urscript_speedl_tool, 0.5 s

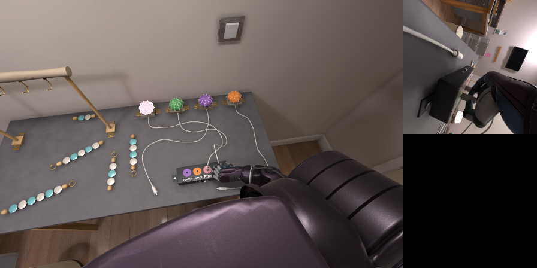R 56 681 231, -51 44 74, -84 -4 -55, 1, tips 12 29 89, 16 47 91, 6 38 53, -9 36 47, -19 35 43. Base. Head -24 62. Camera 1532, 0 88 48, 100 0 0

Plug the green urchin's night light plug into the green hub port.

speedl(in_tool([0.001, 0.001, 0.000, 0.00, 0.00, 0.00]), a=5)
rq_move(255)
set_thumb([-0.006, -0.028, 0.019])
set_index([-0.007, 0.027, 0.022])
set_middle([0.000, 0.000, 0.000])
set_ring([0.000, 0.000, 0.000])
set_little([0.000, 0.000, 0.000])
set_base([0.000, 0.000, 0.000])
set_head([0.00, 0.00])
